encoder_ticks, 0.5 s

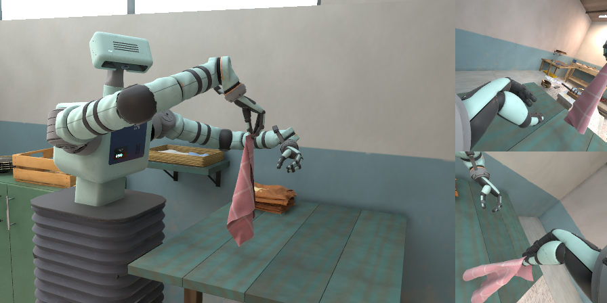R joints 105 42 -60 92 108 -96 75, 523 15 1176, 0 0 -100, 88 48 0, 0, tips 12 35 106, 18 45 106, 3 41 107. L joints 47 64 -27 80 146 -69 27, 558 246 1044, -26 -84 -48, -95 30 -1, 25, tips 13 -21 105, 18 -58 105, 3 -58 105. Torso joints 248. Base. Camera 944 -1119 1324, -40 90 -16, 91 40 3
3248,2522,1361,3091,3274,951,2905,0,12,35,106,18,45,106,3,41,107,2583,2773,1739,2955,3714,1265,2353,25,13,-21,105,18,-58,105,3,-58,105,248,0,0,2048

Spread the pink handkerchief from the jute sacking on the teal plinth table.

3244,2532,1364,3100,3275,952,2903,0,14,50,101,17,38,104,4,36,104,2586,2774,1736,2965,3706,1273,2359,25,13,-20,105,18,-58,105,3,-58,105,249,9,94,2043
